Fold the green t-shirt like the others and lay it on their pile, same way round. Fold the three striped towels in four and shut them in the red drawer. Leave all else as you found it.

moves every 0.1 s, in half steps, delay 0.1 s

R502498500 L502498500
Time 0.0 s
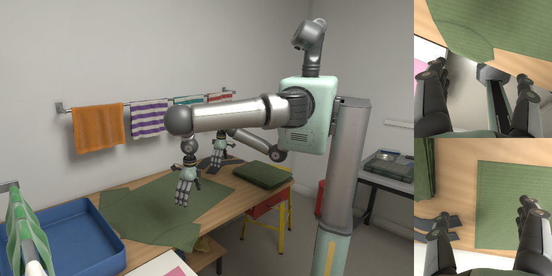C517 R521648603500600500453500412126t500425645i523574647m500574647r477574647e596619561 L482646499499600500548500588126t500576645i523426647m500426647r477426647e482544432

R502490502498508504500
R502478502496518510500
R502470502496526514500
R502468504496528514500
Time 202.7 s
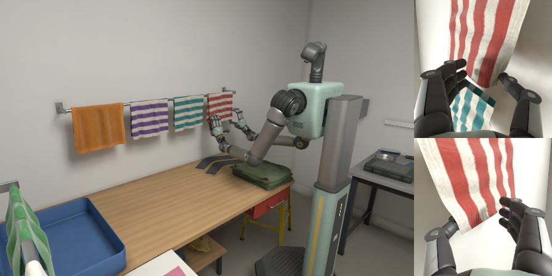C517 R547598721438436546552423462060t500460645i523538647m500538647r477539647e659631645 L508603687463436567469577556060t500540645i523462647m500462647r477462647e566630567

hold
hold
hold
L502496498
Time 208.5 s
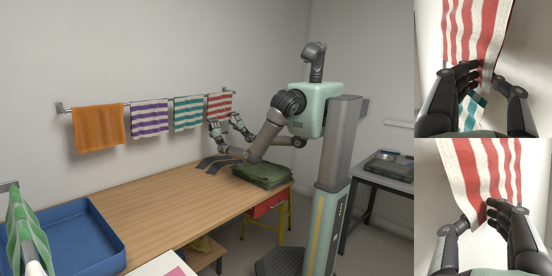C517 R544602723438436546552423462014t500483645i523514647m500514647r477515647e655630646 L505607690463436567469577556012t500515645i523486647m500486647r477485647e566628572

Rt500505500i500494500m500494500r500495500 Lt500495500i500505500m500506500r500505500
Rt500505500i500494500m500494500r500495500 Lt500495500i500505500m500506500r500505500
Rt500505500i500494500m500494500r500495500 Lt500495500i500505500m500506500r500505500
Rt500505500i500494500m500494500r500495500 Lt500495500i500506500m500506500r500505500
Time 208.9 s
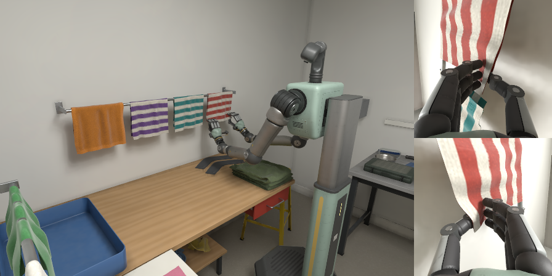C517 R544602723439436546552423462001t500488645i523507647m500508647r477509647e655629647 L505607691463436567469577556001t500510645i523491647m500492647r477491647e566628572

Rt500505500i500494500m500494500r500494500 Lt500494500i500506500m500507499r500506500
Rt500506500m500493499r500494500 Lt500493499i500506499m500508498r500506499
Rt500507499i500497499r500495500 Lt500496498i500503499m500506497r500504499
Rt500511495i500495498m500491496r500495498 Lt500484492i500507497m500513495r500507497
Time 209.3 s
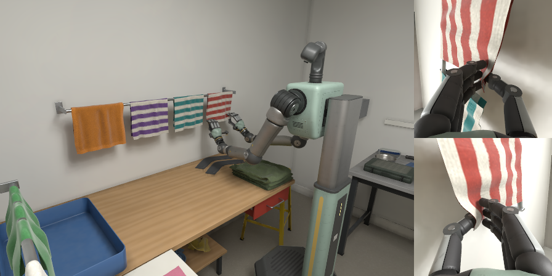C517 R544602723438436546552423462000t500490647i523502647m500506649r477503647e655629646 L505607691463436567469577556000t500509647i523498647m500492649r477497647e566628572

R508496494500500498500t500522488i500489495m500484493r500490495 L508494492t500474485i500511495m500519492r500511495
R516494486498500496500t500531480i500485492m500478489r500486492 L516490484496500498500t500468480i500514493m500523489r500513493
R524490476496500494500 L524484476494500496500e497512456
R530486468494500494500 L528478468492500496500t500473482e497512446
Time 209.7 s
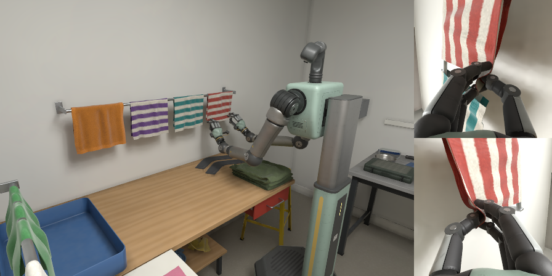C517 R546602721437438546550422463000t500495645i523492643m500508649r477492642e657631645 L507606689462438568470578555000t500503644i523507642m500488650r477508641e566629569

R532486466494500492500r500498499 L532478462492500494500t500475483r500502499e501512442
R534486466494500492500 L533478460492500494500
R536486468494500492500 L536478462490500496500t500481486m500528487
R534486468494500492500 L534478464490500496500
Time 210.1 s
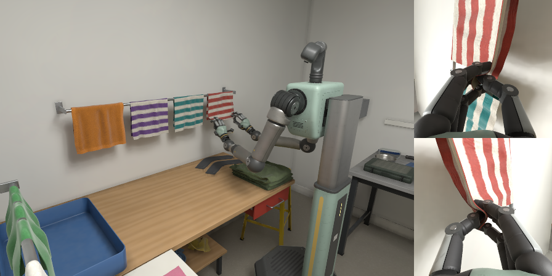C517 R552599713434444549545417467000t500495645i523491642m500508649r477488639e667634639 L514602681459444572473583549000t500497641i523508642m500487650r477511639e566632556

R530488470496500492500 L530480468492500496500
R526490476496500494500 L524482472494500496500t500481487
R518494484498500496500 L516488482
L508494492
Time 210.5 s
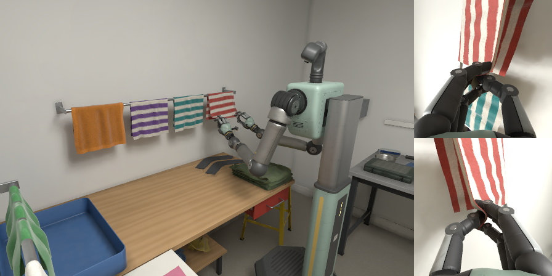C517 R558597707431450552541414470000t500495645i523491642m500508649r477488639e675636633 L520598674458450576476586544000t500497641i523508642m500487650r477511639e567633545

R504498500500500500500
hold
hold
hold
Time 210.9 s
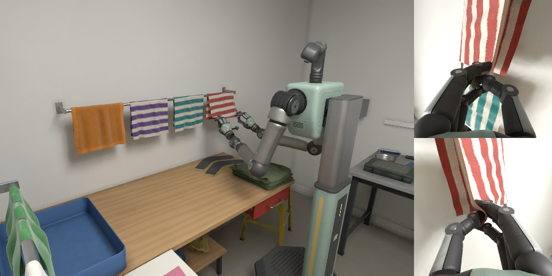C517 R558597707430450552540413470000t500495645i523491642m500508649r477488639e676637632 L520598674458450576476586544000t500497641i523508642m500487650r477511639e567633544

hold
hold
hold
hold
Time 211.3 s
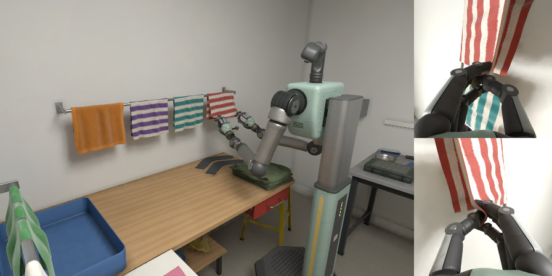C517 R558597707430450552540413470000t500495645i523491642m500508649r477488639e676637632 L520598674458450575476586544000t500497641i523508642m500487650r477511639e567633544

hold
hold
hold
hold
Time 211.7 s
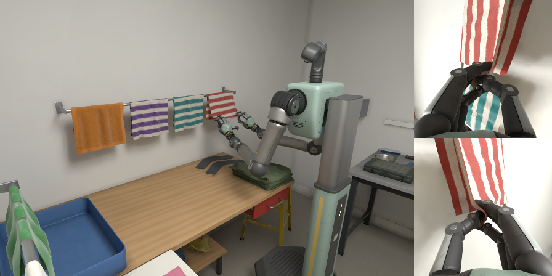C517 R558597707430450552540413470000t500495645i523491642m500508649r477488639e676637632 L520598674458450575476586544000t500497641i523508642m500487650r477511639e567633544

hold
hold
hold
hold
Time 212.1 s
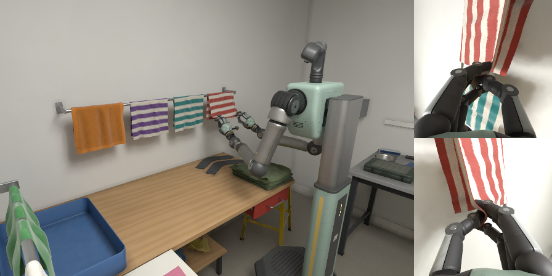C517 R558597707430450552540413470000t500495645i523491642m500508649r477488639e676637632 L520598674458450575476586544000t500497641i523508642m500487650r477511639e567633544

hold
hold
hold
hold
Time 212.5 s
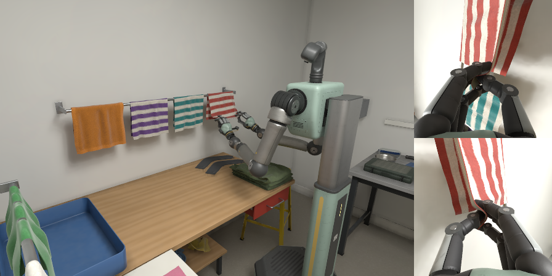C517 R558597707430450552540413470000t500495645i523491642m500508649r477488639e676637632 L520598674458450575476586544000t500497641i523508642m500487650r477511639e567633544

hold
hold
hold
hold
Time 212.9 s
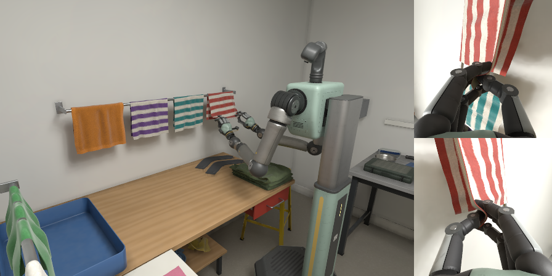C517 R558597707430450552540413470000t500495645i523491642m500508649r477488639e676637632 L520598674458450575476586544000t500497641i523508642m500487650r477511639e567633544

hold
hold
R504488496498500498500 L502488496496498498500
R508476494498500496500 L506476492494498498500
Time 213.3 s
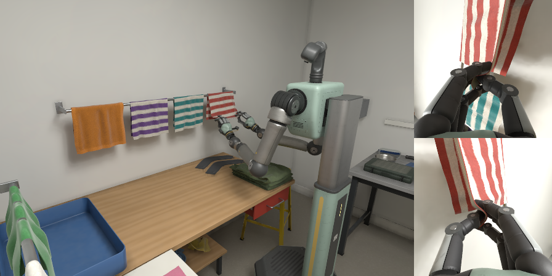C517 R558597707430450552540413471000t500495645i523491642m500508649r477488639e676637632 L520598674458450576476587544000t500497641i523508642m500487650r477511639e567633544

R510468492496500494500 L510466488494500498500
R510466490496500494500 L510464490494500496500
R512462490496500494500 L508462490494500496500
R512458492496500492500 L508458490494500496500
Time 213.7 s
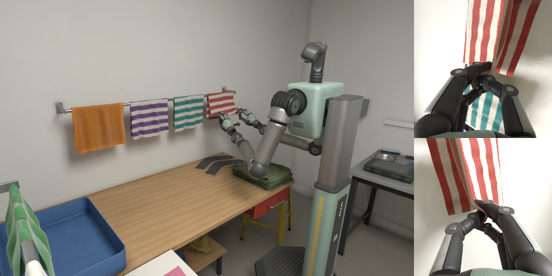C517 R559590705428455553536411473000t500495645i523491642m500508649r477488639e678637631 L522591672456455578478589539000t500497641i523508642m500487651r477511639e566633541

R510456492494500492500 L508456490492500496500
R510452492494500492500 L508452490492500496500
R510446492494500490500 L508446490490500494500
R510444492494500490500 L508444490490500494500
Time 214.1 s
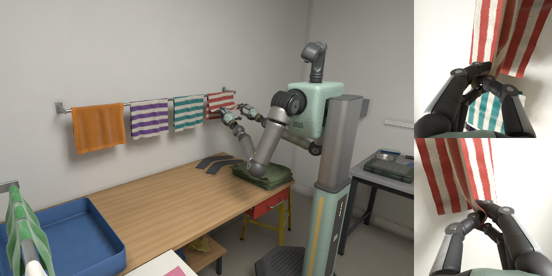C517 R561581703426462555531408477000t500495645i523491642m500508649r477488639e678637631 L523582670455461580481592534000t500497641i523507642m500487651r477511639e564632539

R508442494494500492500 L506440492490500496500e474492510
R508440496494500492500 L504436494492500496500e472490518
R506434496496500494500 L504434494494500496500e474490526
R506430498498500496500 L504430496494500496500
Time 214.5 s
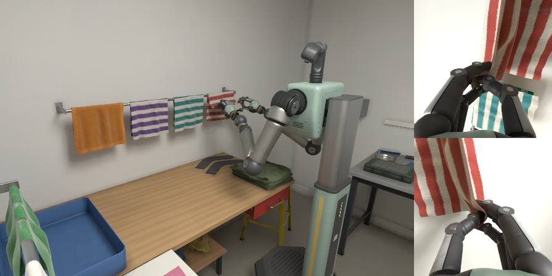C517 R562568702424469557525405482000t500495645i523491642m500508649r477488639e674636633 L524569669454469583485595527000t500497641i523507642m500487651r477511639e560630542

R504428498498500496500 L502428496
R504424498496500496500 L502424496496500498500
R504422498496500496500 L502422496496500498500
R504420498498500496500 L502420496496500498500
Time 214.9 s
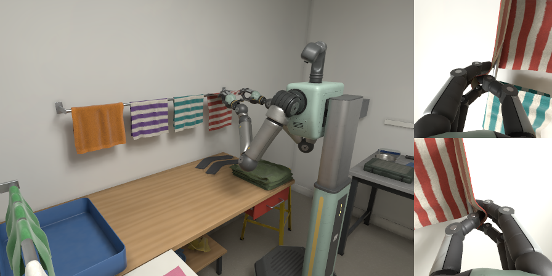C517 R562553702423473558522404484000t500495645i523491642m500508649r477488639e664634637 L525554668453473584487596524000t500497641i523507642m500487651r477511639e555628549

R506418498498500496500 L504418496496500498500
R506418498498500496500 L504418498496500498500
R506416496498500498500 L504414496
R506418496 L504416494
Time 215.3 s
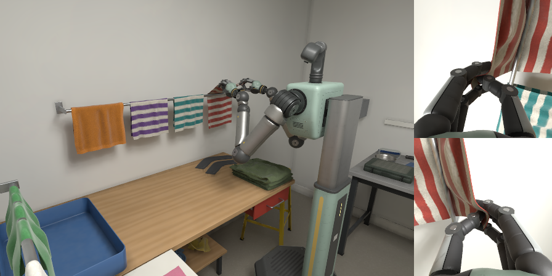C517 R563536702422476558519403486000t500495645i523491642m500508649r477488639e649628644 L525537668453476585489597521000t500497641i523507642m500487651r477511639e547622561

R508416494 L506416494
R510418494 L506418494
R510420494502500502500 L508420494
R510420494 L510420494502500502500
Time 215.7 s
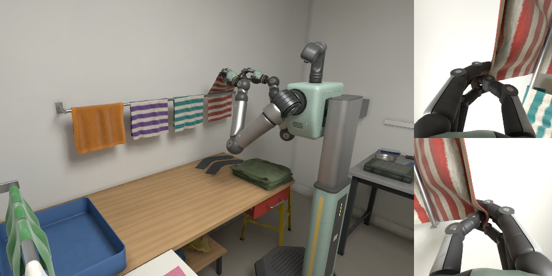C517 R564519701422476558519403486000t500495644i523492642m500508649r477488639e635618651 L525520667453476585489597521000t500497641i523507642m500487651r477511639e540613573

R510422492502500502500 L510422492
R510424492 L508424492502500502500
R512424492502500502500 L508426492
R512428492 L510430494502500500500
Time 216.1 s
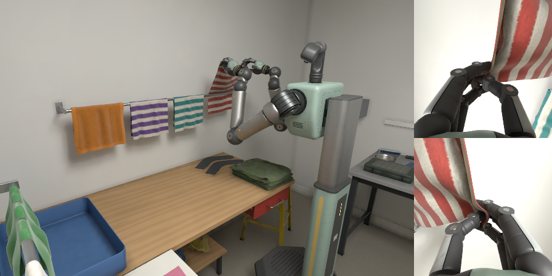C517 R565503699422475558520403485000t500495645i523492642m500508649r477488639e627605662 L527504665453475584487597522000t500497641i523507642m500487651r477511639e542604589

R512432492502500502500 L510432492504500500500
R512434490502500504500 L508434490504500502500
R510436488 L508436488
R510440488502502502500 L508440490502500502500
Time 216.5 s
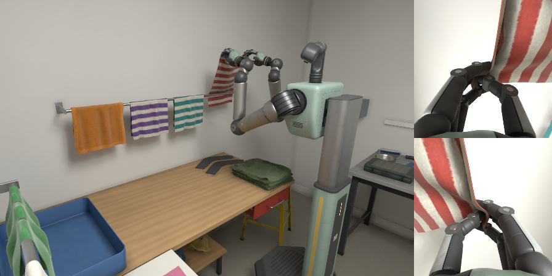C517 R566490698423473557522404484000t500495645i523492642m500508649r477488639e624591672 L528490664453473584487596524000t500497641i523507642m500487651r477511639e548595604

R512446490502502502500 L510446492502500502500
R512448492502500502500 L508450492502500502500
R510450490502500502500 L508450490502500502500
R508456488504500502500 L506454488504500502500
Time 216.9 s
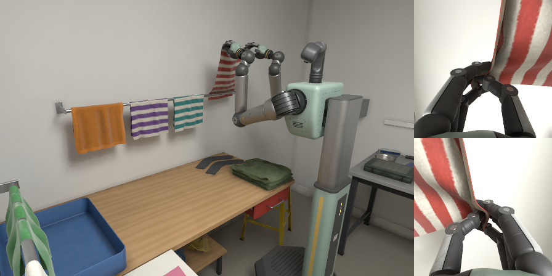C517 R568478696423471557523404483000t500495645i523492642m500508649r477488639e623579680 L530479663453471583486596525000t500497641i523507642m500487651r477511639e551585613

R508460492 L506460490
R508464492502500502500 L506466492502500502500
R508476494 L504478494
hold
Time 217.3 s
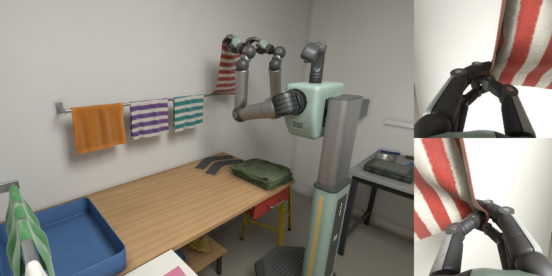C517 R569471695424469557524405481000t500495645i523492642m500508649r477488639e621572680 L531471661453469583485595527000t500497641i523507642m500487651r477511639e551577616

L502496498
hold
hold
hold
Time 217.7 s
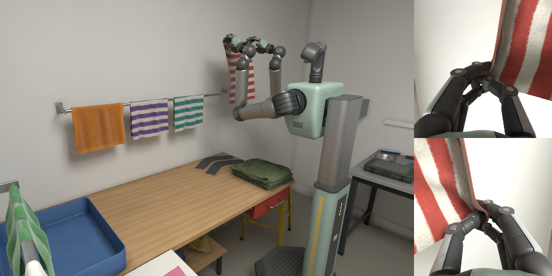C517 R569471695424469557525405481000t500495645i523492642m500508649r477488639e620571680 L531471661453469583485595527000t500497641i523507642m500487651r477511639e551576617

hold
hold
hold
hold
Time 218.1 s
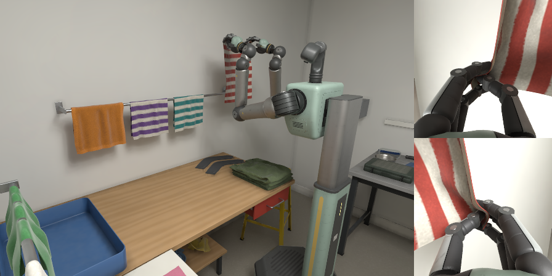C517 R569471695424469557525405481000t500495645i523492642m500508649r477488639e620571680 L531471661453469583485595527000t500497641i523507642m500487651r477511639e551576617

hold
hold
hold
hold
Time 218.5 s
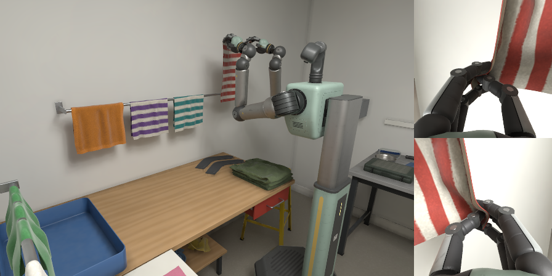C517 R569471695424469557525405481000t500495645i523492642m500508649r477488639e620571680 L531471661453469583485595527000t500497641i523507642m500487651r477511639e551576617

hold
hold
hold
hold
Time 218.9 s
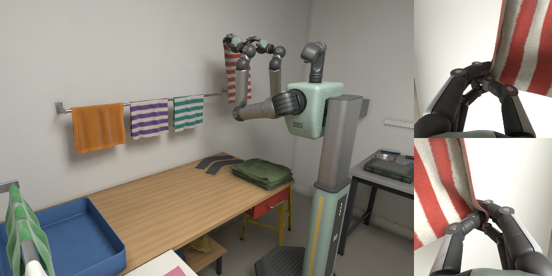C517 R569471695424469557525405481000t500495645i523492642m500508649r477488639e620571680 L531471661453469583485595527000t500497641i523507642m500487651r477511639e551576617

hold
hold
hold
hold
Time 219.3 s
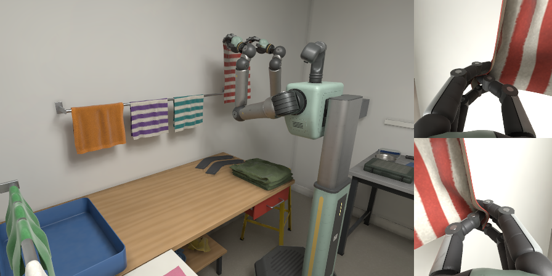C517 R569471695424469557525405481000t500495645i523492642m500508649r477488639e620571680 L531471661453469583485595527000t500497641i523507642m500487651r477511639e551576617

hold
hold
hold
hold
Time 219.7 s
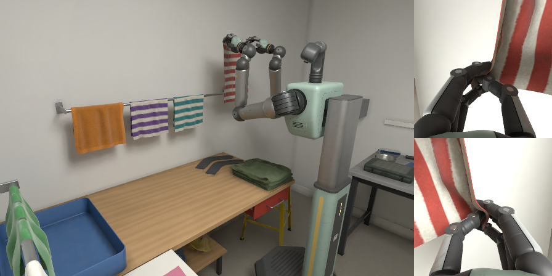C517 R569471695424469557525405481000t500495645i523492642m500508649r477488639e620571680 L531471661453469583485595527000t500497641i523507642m500487651r477511639e551576617

hold
hold
hold
hold
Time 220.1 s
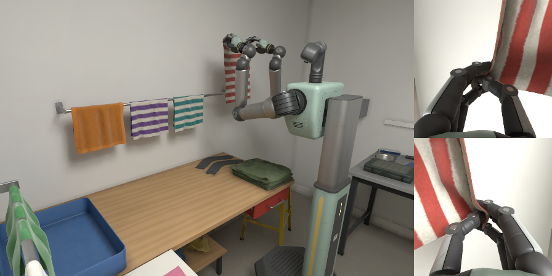C517 R569471695424469557525405481000t500495645i523492642m500508649r477488639e620571680 L531471661453469583485595527000t500497641i523507642m500487651r477511639e551576617

hold
hold
hold
hold
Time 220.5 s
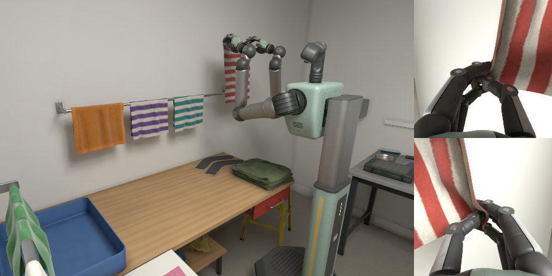C517 R569471695424469557525405481000t500495645i523492642m500508649r477488639e620571680 L531471661453469583485595527000t500497641i523507642m500487651r477511639e551576617

hold
hold
hold
R504494498 L502494498
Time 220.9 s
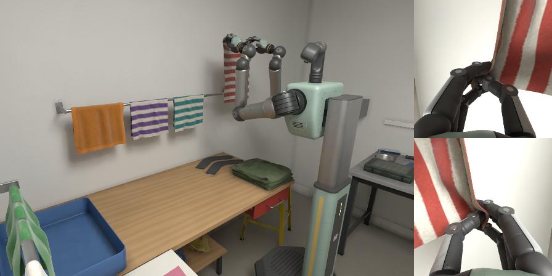C517 R569471695424469557525405481000t500495645i523492642m500508649r477488639e620571680 L531471661453469583485595527000t500497641i523507642m500487651r477511639e551576617

R504484498e492494488 L502484498e498490496
R504470496e492478488 L502470498e498476496
R504456496e492464488 L504456496e498462498
R506446496e490456488 L502448496e498452500
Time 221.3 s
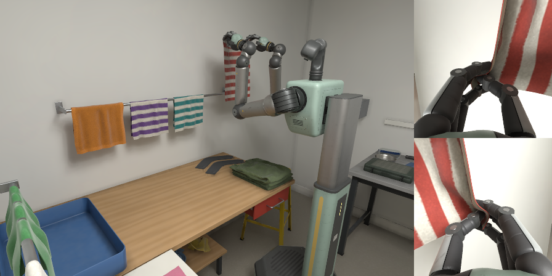C517 R569466695424469557525405481000t500495645i523492642m500508649r477488639e620568680 L531466661453469583485595527000t500497641i523507642m500487651r477511639e551573617

R506444498e490456488 L502446498e498450500
R504450498e492462490 L502450498e496456498
R504458498e494466490 L502456498e496462498
R504460498e494468490 L502460498e498464498
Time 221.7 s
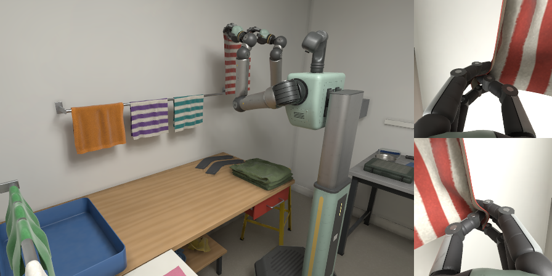C517 R569455695424469557525405481000t500495645i523492642m500508649r477488639e620557680 L531455661453469583485595527000t500497641i523507642m500487651r477511639e551562617

R504462498e494470488 L502462498e498466496
R504460498e494470488 L502460496e496464496
R504464498e496474490 L502466496e496470494
R504478498e498488490 L502478498e498484492
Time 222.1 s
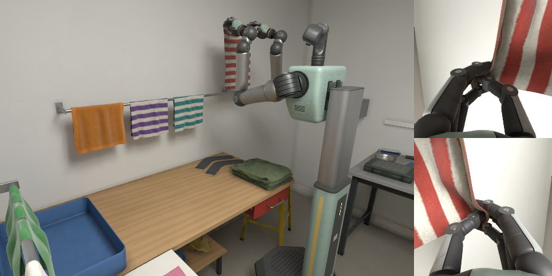C517 R569447695424469557525405481000t500495645i523492642m500508649r477488639e620548680 L531447661453469583485595527000t500497641i523507642m500487651r477511639e551554617

hold
hold
hold
hold
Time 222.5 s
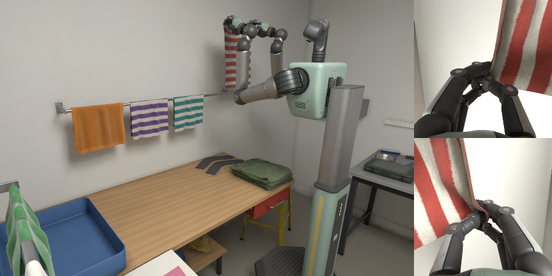C517 R569446695424469557525405481000t500495645i523492642m500508649r477488639e620546680 L531446661453469583485595527000t500497641i523507642m500487651r477511639e551552616

hold
hold
hold
hold
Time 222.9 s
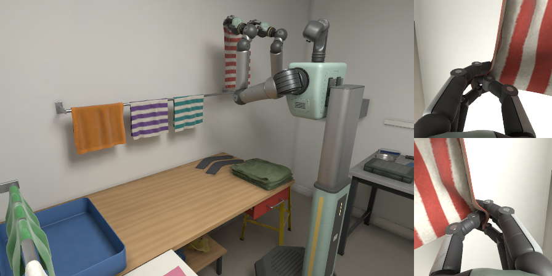C517 R569446695424469557525405481000t500495645i523492642m500508649r477488639e620546680 L531446661453469583485595527000t500497641i523507642m500487651r477511639e551552616

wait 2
B500503499
B499510498
R502496494500500500500 B497518496
B496526494
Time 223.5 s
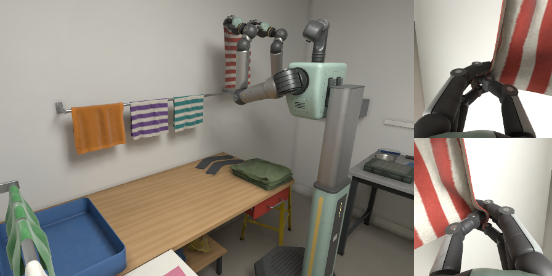C517 R569446695424469557525405482000t500495645i523492642m500508649r477488639e619546679 L531446661454469583485595527000t500497641i523507642m500487651r477511639e550552615

B495534493
B494541492
B493547490
L498498494 B493552489
